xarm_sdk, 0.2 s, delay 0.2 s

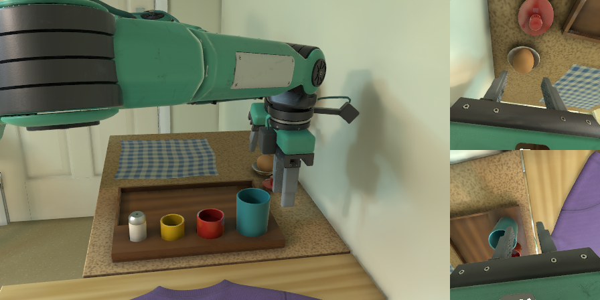R 670 -264 125, 0 0 -100, 0 -100 0, 39. L 729 49 79, -3 44 -90, -100 -4 2, 59. Base. Camera 456 -858 462, 17 90 -39, 98 -17 3
right.set_servo_cartesian([669.8, -264.4, 124.6, -179.9, -0.3, 0.2])
right.set_gripper_position(302)
left.set_servo_cartesian([728.8, 48.6, 79.2, 179.0, 26.0, -88.0])
left.set_gripper_position(456)
base.move(0.0, 0.0, 0.0)

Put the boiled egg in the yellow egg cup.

right.set_servo_cartesian([669.6, -264.4, 124.8, -180.0, -0.3, 0.2])
left.set_servo_cartesian([730.6, 49.4, 73.1, 179.2, 26.0, -88.2])
